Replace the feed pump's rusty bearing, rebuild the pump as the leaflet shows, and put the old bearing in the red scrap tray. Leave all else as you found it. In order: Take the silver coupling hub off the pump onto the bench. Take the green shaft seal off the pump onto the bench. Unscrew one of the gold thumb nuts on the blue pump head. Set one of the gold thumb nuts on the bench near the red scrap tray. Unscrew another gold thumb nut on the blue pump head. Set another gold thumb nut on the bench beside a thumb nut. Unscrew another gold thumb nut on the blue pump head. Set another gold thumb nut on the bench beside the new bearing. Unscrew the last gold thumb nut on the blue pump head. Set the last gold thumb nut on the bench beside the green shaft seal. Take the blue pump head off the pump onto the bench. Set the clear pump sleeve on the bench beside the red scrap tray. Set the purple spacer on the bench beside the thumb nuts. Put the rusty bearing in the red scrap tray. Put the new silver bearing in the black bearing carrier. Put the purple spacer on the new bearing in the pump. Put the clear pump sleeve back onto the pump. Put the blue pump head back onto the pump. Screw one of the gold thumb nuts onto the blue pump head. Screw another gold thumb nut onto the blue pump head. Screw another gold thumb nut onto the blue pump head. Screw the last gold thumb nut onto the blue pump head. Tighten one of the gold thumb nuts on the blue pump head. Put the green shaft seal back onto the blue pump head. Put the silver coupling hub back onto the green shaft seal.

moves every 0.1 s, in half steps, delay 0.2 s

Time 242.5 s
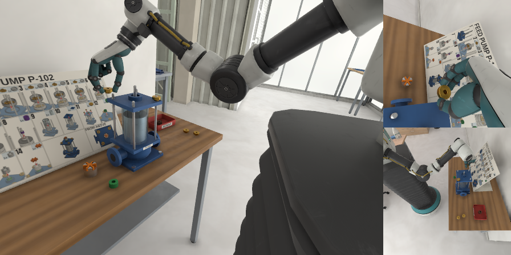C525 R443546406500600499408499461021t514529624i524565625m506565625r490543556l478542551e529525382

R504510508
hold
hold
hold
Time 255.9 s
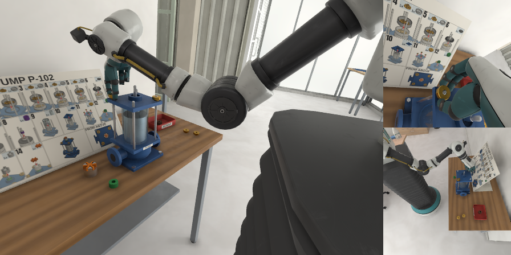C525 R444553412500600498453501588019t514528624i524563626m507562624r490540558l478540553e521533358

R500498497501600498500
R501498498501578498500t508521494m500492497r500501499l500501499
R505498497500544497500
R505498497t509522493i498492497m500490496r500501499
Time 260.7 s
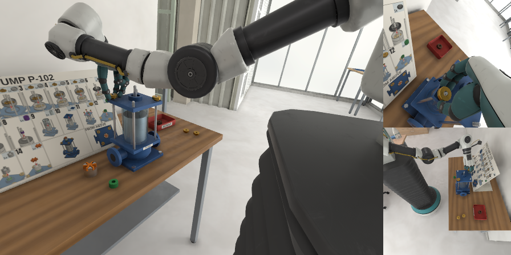C525 R443553412500600499534501594026t513524624i524564624m506566624r491541557l478541552e506520354

R503498500500384503500i500502500m500508501r500499503
R501498498499384502500i500499500r500500502l500500503
R503496500500384500500m500499500r500500502
R504494501502400501500t494503500m500496500l500500502
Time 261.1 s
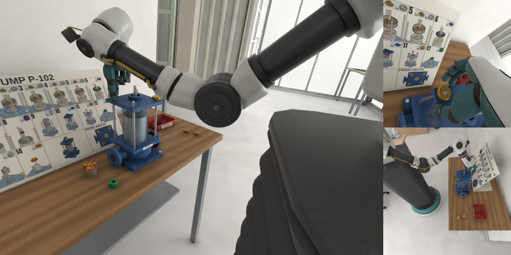C525 R443553412500600499462501592046t516517624i524577625m506579625r490540563l479539557e521533357

R507494503503440503500t489503500m500496500r500501502
Rt488501500
Rt484500500
Rt481499500m500499500
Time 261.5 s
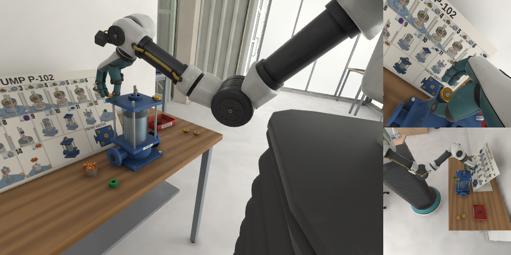C525 R442553411500600499414500551042t529519624i524576625m506576625r490540565l479539559e530536368

Rt479502500i500497500m500496500
Rt484510500i500488500m500488500
R508496509501496498500t486511500m500488500
R507496511501498498500t486512500i500488500m500489500
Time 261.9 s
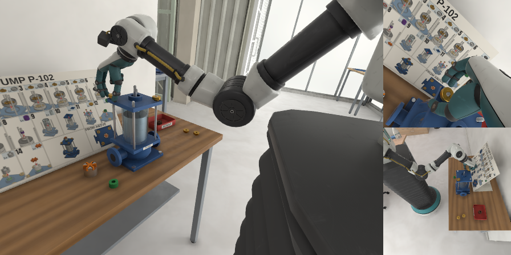C525 R442553410499600499414500550038t529520624i524574625m506573625r490540566l479539559e531536368

R507498511t486511500i500495500m500500499
Rt489505500i500496500
R506498502504502498500t495505498i499496499m500495498
R504500501504536498500t496513495i498492497m500489497r500500497l500500498
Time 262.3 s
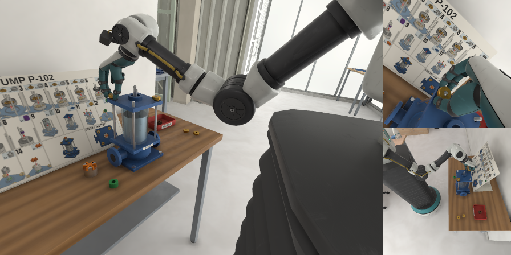C525 R443553412500600498413500550020t521529625i525562626m506565626r490540566l479539559e531535369

R503500503501578498500t497521492i497488495m499487496l501500497
R504500501501606498500t498522492r500500497
R506498502501616498500t501522493i498490497r500500497l501501497
R507498503501616498500t505522493i498492498m499485494r500500497
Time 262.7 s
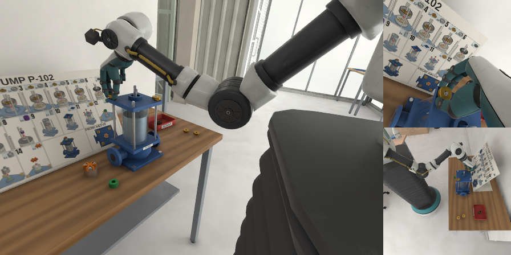C525 R443553411500600498435501576019t517529624i524560625m506565626r490540563l479539557e527536364

R512498504501618496500t509522492i498494498r500500497l500500498
R516498503501612496500t501519493i499495498m498483493r500500497l500500498
R521498499499604494500t497514495l500500498
R527498496499584494500i500497499m496483493r500501497l500501498
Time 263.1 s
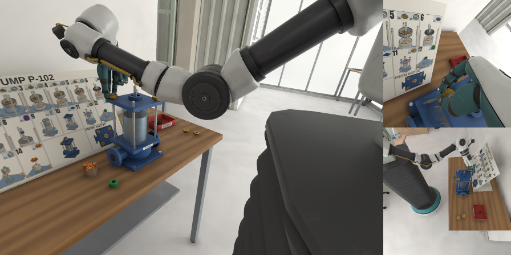C525 R440553412498600499507501600006t522540621i522554623m510568627r490540560l479540554e513528355

R529498490499552494500t498507498i499495499m495484494
Rm494484494l500501499
Rt499508497i499494498m494484494r499501499l500501499
Rt497490504i501504501m495494498r500499507l500499506
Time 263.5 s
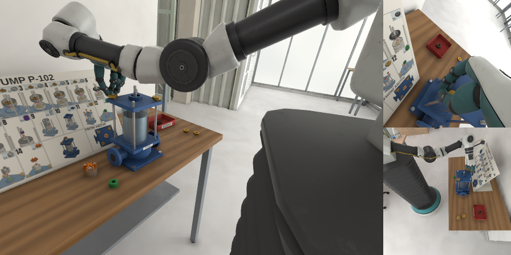C525 R440553414496600501550501587000t518545620i523555624m512564627r490541557l479541552e503515355

Rt496486504i501508501m494496497r500499507
R522500489t497475503i501519501m494507496l500499504
R511500496t498479501i500517501m493510495r500500502l500500502
R507498501t500487500m492509495r500500502l500500502
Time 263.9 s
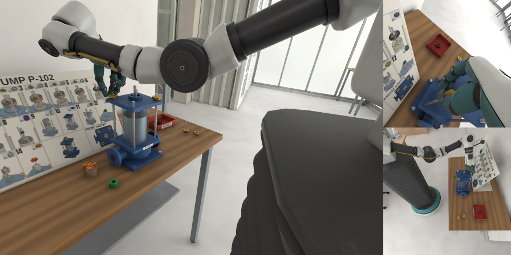C525 R439553413495600501550501587014t516534624i524560625m512567628r490540563l478540557e503515355

R506496502t500496500m492505497r500500502
R496494502500502497500m498501501r500500502
R492498501500500497500m501499503l501499501
Rm502498502
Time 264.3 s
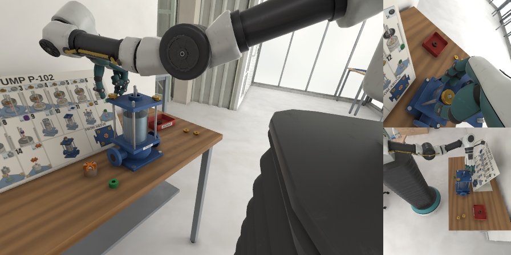C525 R441552414499600500552500585043t515518624i524575626m504577622r490540565l478540559e501510356

hold
R504490495500502500500
R507484495
R508478496
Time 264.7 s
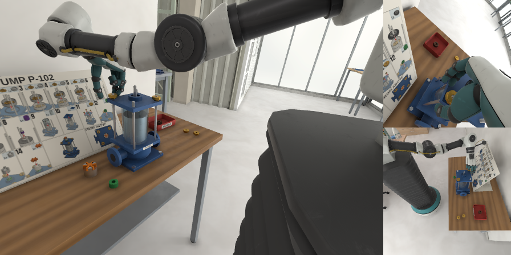C525 R439553414500600500552500586042t515518624i524575626m506576625r490540566l479539560e499507356

R509478495
R513478493
R519478489
R519480489
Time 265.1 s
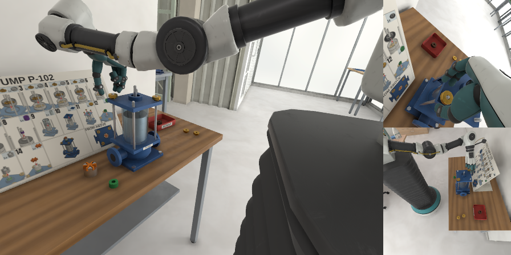C525 R440549414500600500552500585042t515518624i524575626m506576625r490540566l479539560e499508356

R515484491
R509490495
hold
hold
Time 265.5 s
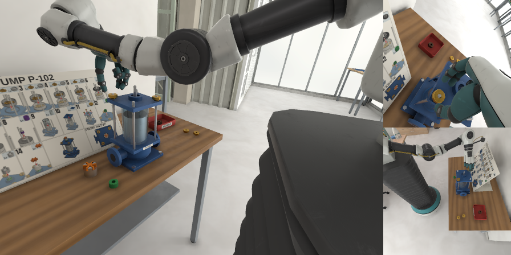C525 R443547412500600500552500585042t515518624i524575626m506576625r490540566l479539560e501512355

R503482500500498500500
R506468505
R519462521502494501500
R534468538500492500500
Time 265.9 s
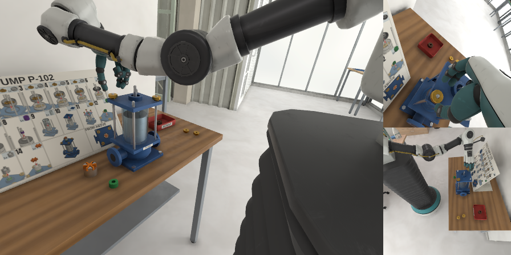C525 R444545412500600500552500586042t515518624i524575626m506576625r490540566l479539560e502512355

R553484558500490500500
R566500571500486500500
R575518576500482500500
R579528574500480500500
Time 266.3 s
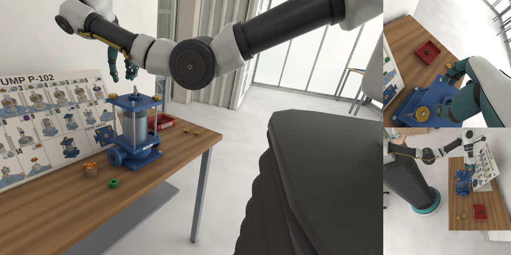C525 R449540420500600500548500588042t515518624i524575626m506576625r490540566l479539560e505515361

R580536570500478500500
R582540567502478501500
R583544562502476501500
R585548561500476500500
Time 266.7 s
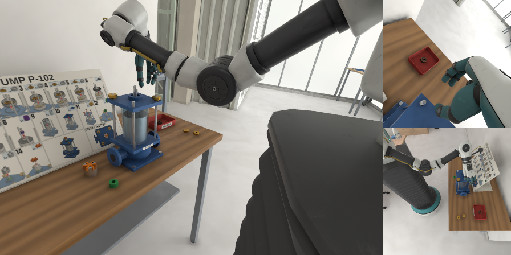C525 R467547437500600499533501594042t515518624i524575626m506576625r490540566l479539560e521526372

R584552558500476500500
R584554555500476500500
R584558552500476500500
R583560549502476501500
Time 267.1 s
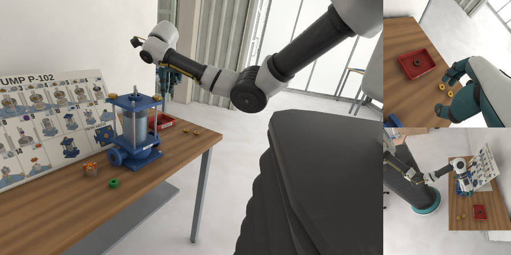C525 R483558450500600500517500599042t515518624i524575626m506576625r490540566l479539560e543532384

R584562545502478501500
R584566542500478500500
R578568537500480500500
R573570534500482500500
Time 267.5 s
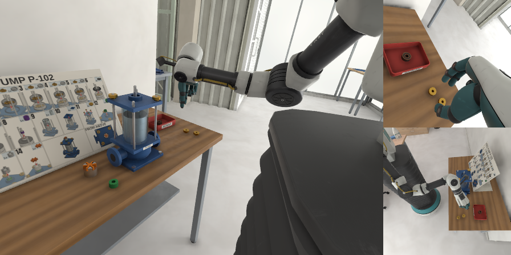C525 R500571460500600500500500600042t515518624i524575626m506576625r490540566l479539560e569529394

R562568525502486501500
R550564517502490501500
R532554511500494500500
R519546505500494500500
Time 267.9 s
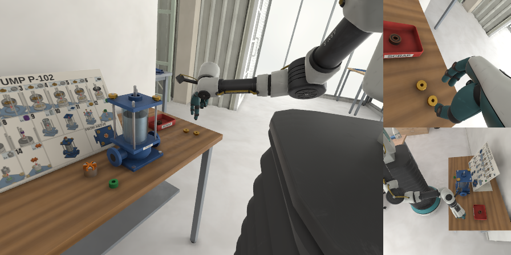C525 R514586467500600500488500599042t515518624i524575626m506576625r490540566l479539560e584523397

R507534501
R501522498
R498510496
hold
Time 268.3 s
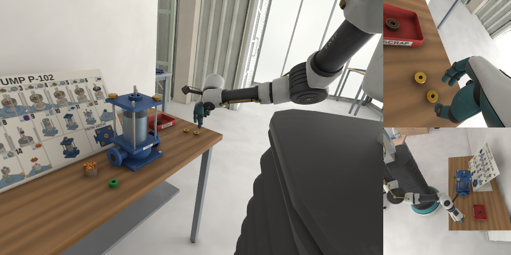C525 R518595468500600499485500599042t515518624i524575626m506576625r490540566l479539560e584526395

hold
hold
R500510500
R500524500
R500538500
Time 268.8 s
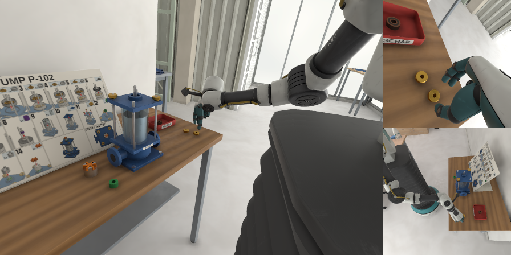C525 R518596468500600500485500599042t515518624i524575626m506576625r490540566l479539560e583527394

R500540500
R498534499
R498522499
R500510497
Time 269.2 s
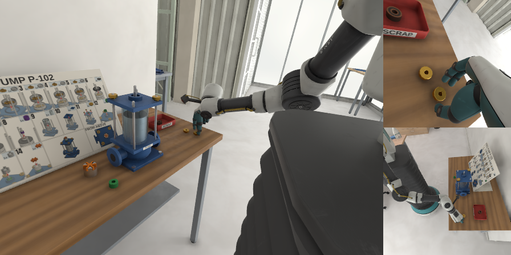C525 R518604469500600499485501599042t515518624i524575626m506576625r490540566l479539560e579531391

hold
R501498496501502498500
R500498497
hold
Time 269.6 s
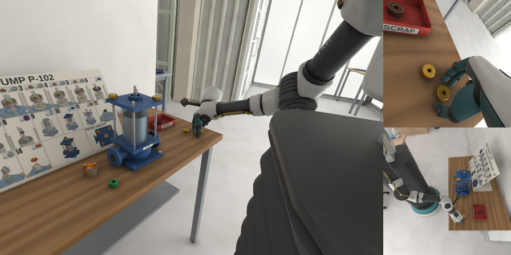C525 R518607469500600500485500599042t515518624i524575626m506576625r490540566l479539560e576533389

hold
R500500497500498500500t500512500i500488500m500489500
hold
R501500498t500511500i500486499m500489500
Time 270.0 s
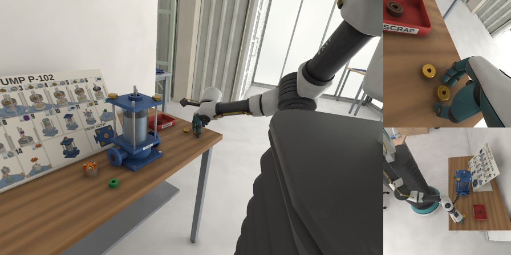C525 R517607469500600500486500599041t515519624i524575626m506575625r490540566l479539560e576533389

Rt500504500i500493499m500496500
Rt500500499i500499499m500496500
R501502498t500504499i499497499m500499500
Rt501510498i499494499m500497499r500500498l500501498
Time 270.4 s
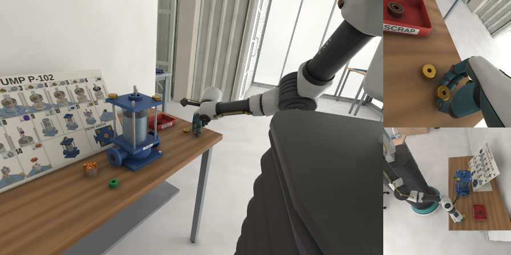C525 R517607469500600500485500599022t515526625i524564626m506563625r490540566l479539560e576533389

R500498497t501516496i499492498m500496498r500500497l500500497
R501488498500502500500t501517496i499492498m500495498r500500497l501500497
R500472497500500500500i498491498m500494498r500500497l501500497
R495448496502494501500r500500497
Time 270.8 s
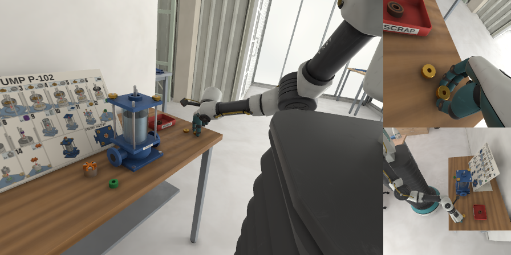C525 R518607469500600500485500599020t515528624i525564626m506562625r490540564l479539558e576533389

R491434492500486500500t502515496i498490497r500500497l500500498
R479424485500476500500m500494497r500500497l500500498
R468422479500468500500
R460428473500462500500r500501497l500501498
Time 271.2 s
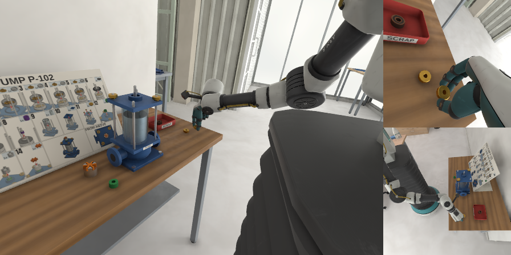C525 R516597468500600500479500598020t515528624i524564626m506562625r491540560l479539555e582529393

R459436472498460499500
R460442473498460499500
R459444474500462500500r499501499l500501499
R459448474500462500500
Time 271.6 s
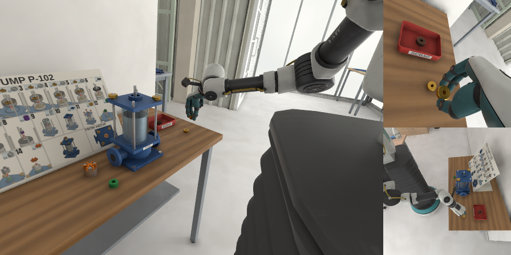C525 R510585464500600500458500591020t515528624i524563626m506562625r491541558l479540552e588519399

R462454474499462502500
R463456475499460502500r500501499l500501499
R462456474500460500500
R460456476500460500500
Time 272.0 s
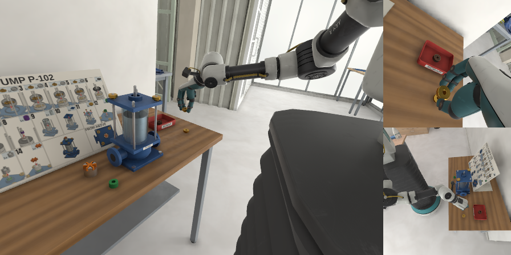C525 R501574458500600500432500574020t515528624i524563626m506562625r490541557l478541552e589511405

R460456476500460500500
R462460474500462500500
R462460474499462502500
R460462473499462502500
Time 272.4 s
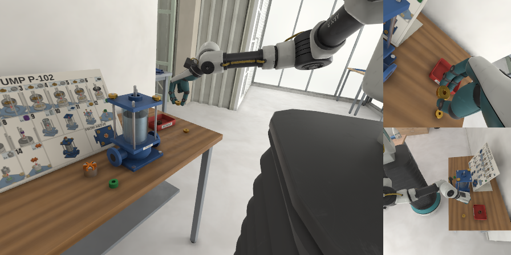C525 R494567454500600500416500554020t515528624i524563626m506562625r490542556l478542551e587505408

R460460473500462500500
R459462472500462500500
R459460472500460500500
R456462472500460500500
